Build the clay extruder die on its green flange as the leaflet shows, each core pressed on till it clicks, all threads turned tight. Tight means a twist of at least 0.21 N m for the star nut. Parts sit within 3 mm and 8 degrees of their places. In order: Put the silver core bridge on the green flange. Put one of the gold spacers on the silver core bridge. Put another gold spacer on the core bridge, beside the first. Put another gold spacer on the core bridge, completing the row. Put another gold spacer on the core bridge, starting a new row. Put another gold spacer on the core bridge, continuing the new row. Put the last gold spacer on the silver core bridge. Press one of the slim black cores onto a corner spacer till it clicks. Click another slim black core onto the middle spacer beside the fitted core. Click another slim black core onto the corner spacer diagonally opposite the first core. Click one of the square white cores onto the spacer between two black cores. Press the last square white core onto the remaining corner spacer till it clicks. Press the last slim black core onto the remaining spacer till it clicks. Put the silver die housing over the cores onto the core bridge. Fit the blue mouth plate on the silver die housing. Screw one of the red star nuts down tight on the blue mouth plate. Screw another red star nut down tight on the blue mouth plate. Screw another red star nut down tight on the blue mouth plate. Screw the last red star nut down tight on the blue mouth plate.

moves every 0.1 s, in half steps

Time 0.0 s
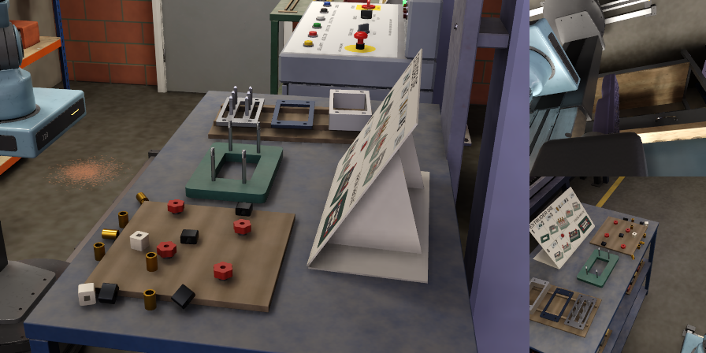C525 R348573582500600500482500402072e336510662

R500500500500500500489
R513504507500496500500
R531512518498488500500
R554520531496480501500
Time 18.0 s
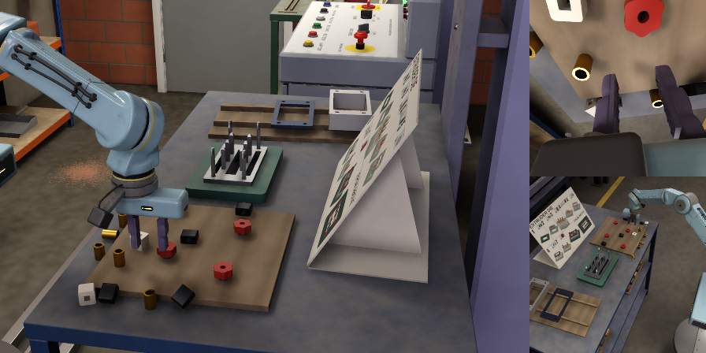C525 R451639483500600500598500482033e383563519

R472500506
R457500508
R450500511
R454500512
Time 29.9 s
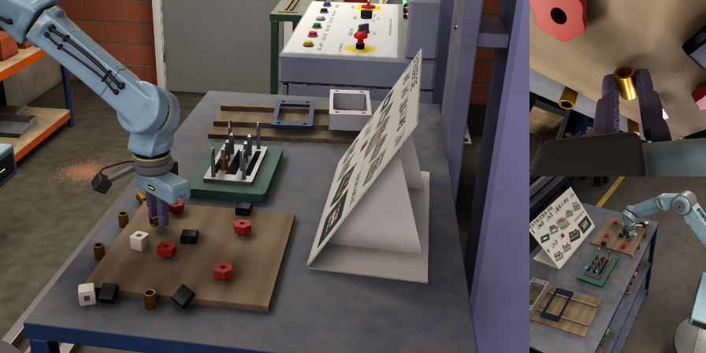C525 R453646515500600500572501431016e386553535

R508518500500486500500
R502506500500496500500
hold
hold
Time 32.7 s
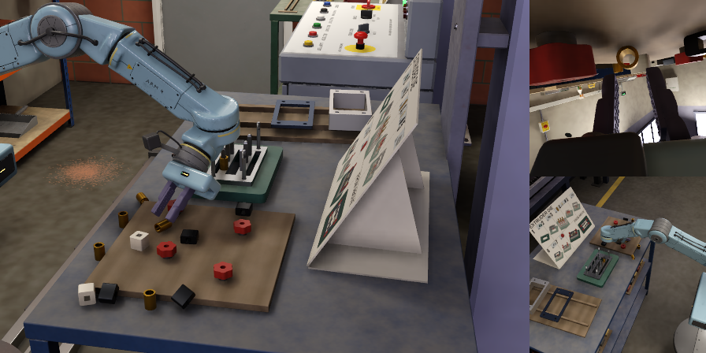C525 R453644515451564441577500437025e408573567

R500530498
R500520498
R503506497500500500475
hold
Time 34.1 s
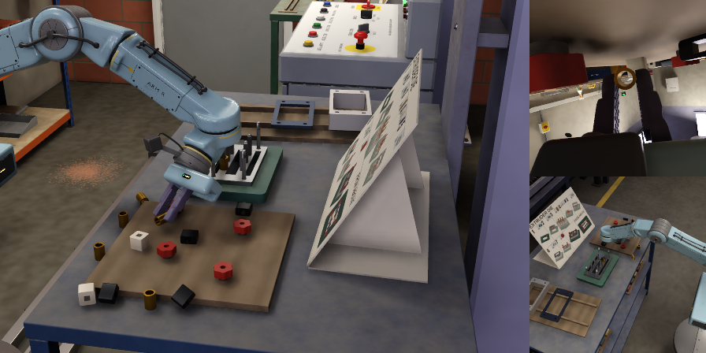C525 R454642515452565441577499436016e408573567

R519440550492518457500
R529450568491526442500
R535466578491530434500
R537476580494534431500
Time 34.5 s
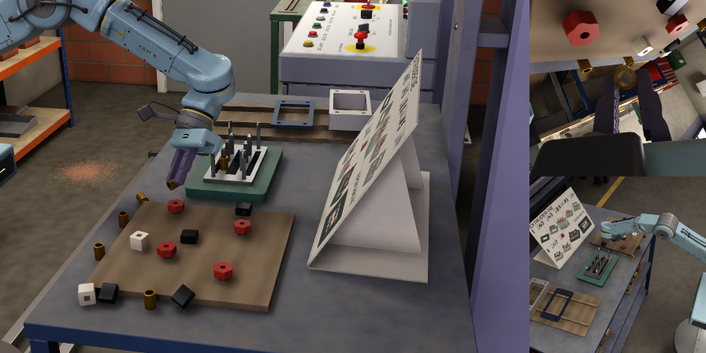C525 R460632528470576443557466425016e402559574

R534478582498536430500
R536480582502538431500
R536482582504538431500
R537480580508540432500
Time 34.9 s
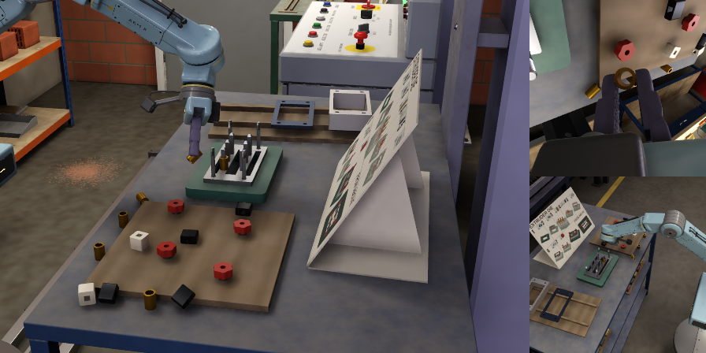C525 R468627546498585447511447416016e395549582

R536478582512540431500
R536480582518540432500
R536480582521538435500e472480559
R537486580523538436500e475492578
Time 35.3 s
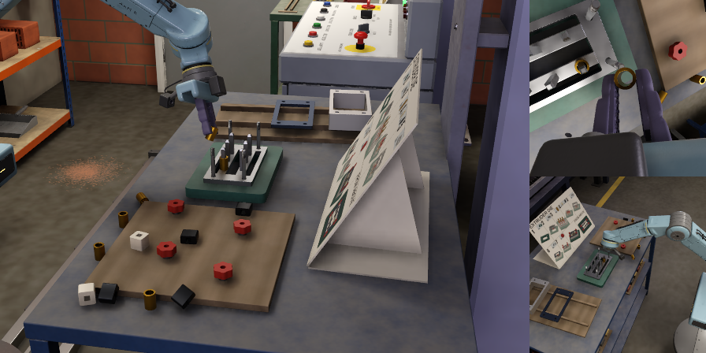C525 R476623563526584453462464415016e389543593

R535496580527538438500e479502579
R530510567524532448500e488510567
R519528541516518467500e499518547
R510534521508508483500e504518528
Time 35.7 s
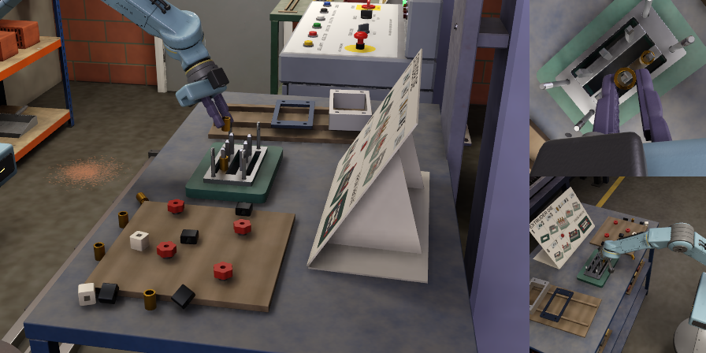C525 R483625577547578458436497423016e387546607

R503520507504504493500
hold
hold
hold
hold
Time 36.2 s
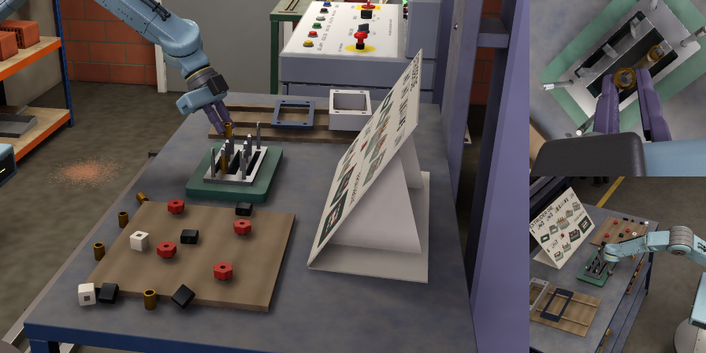C525 R483627578549577459435500424016e387547609

R500508498496500499500
R501518496492500498500
R500524498
R499528498
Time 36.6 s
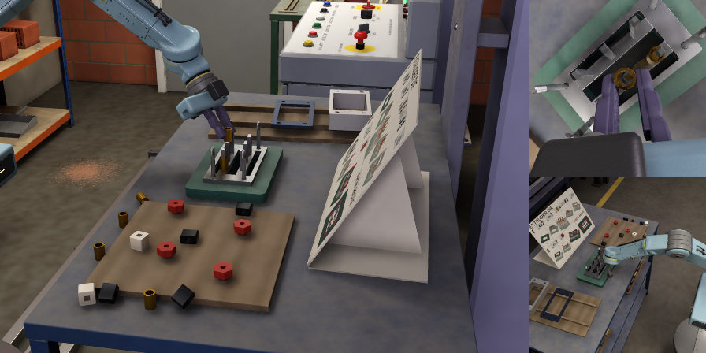C525 R483631578550575456435498424016e388550612

R499536498
R500546500
R500544500
R500534500
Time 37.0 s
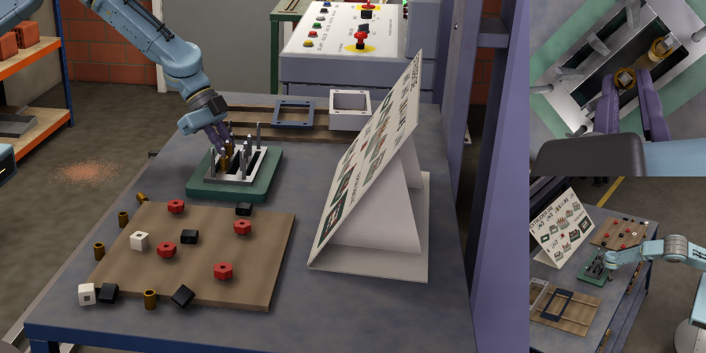C525 R483639578550575456435498424016e391555614

R500518500
hold
hold
R500502500500500500510
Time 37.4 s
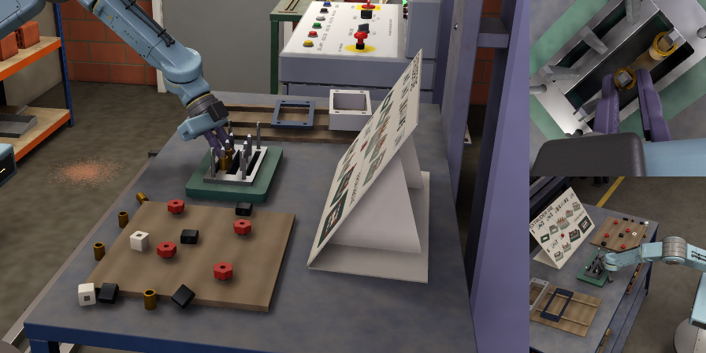C525 R483641578550575456435498424016e392556615

R502500500500500500507
R501498502
R501492502
R501474502
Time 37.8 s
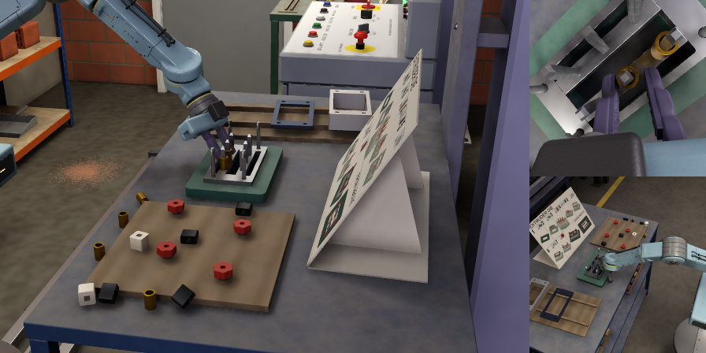C525 R483641578550575456435498424023e391556615

R499456498502504500500
R490444491515518495500
R479444483531534491500
R471464475546550486500
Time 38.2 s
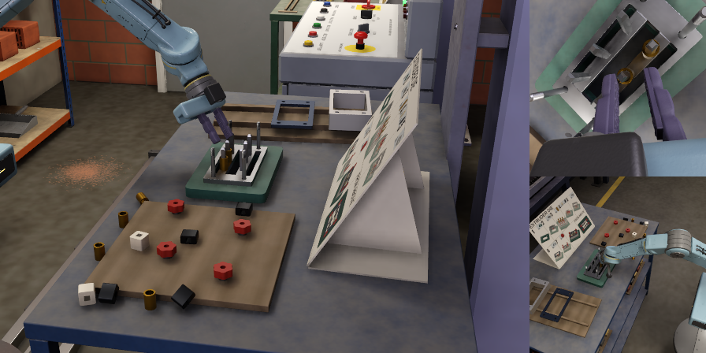C525 R481630576547578458426509434023e388548609

R466488471553564486500
R466504471554570488500
R463510473554572490500
R462514470549574491500
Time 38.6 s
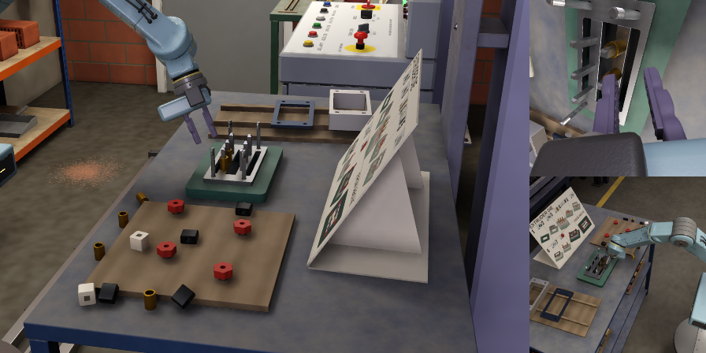C525 R473629570537588470407535488023e386542600

R462516470548576495500
R464516471546576498500
R464516469543578500500
R464516471540580503500e504496466
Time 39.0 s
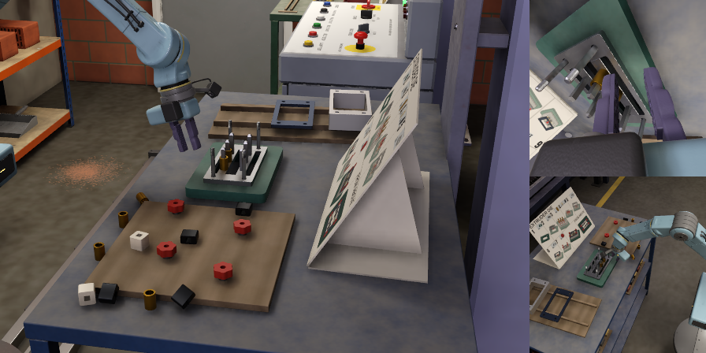C525 R465633564526595483421531552023e386540594

R464516469537580507500
R462516469537580511500
R461516472534582512500
R464514471529582515500
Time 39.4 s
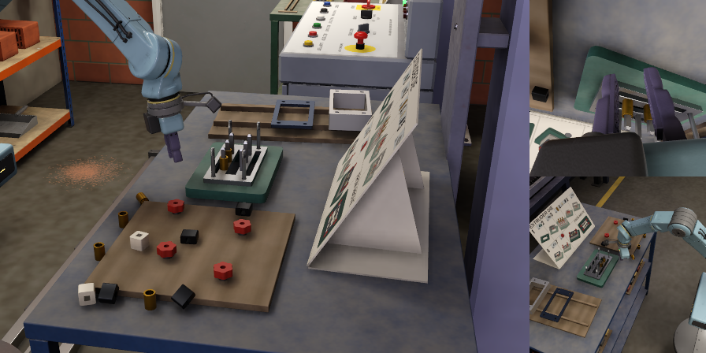C525 R457636558514599498467507594023e387540588

R464516471526582519510
R464516471524582520500
R462514470523584524500
R462516470520584527500
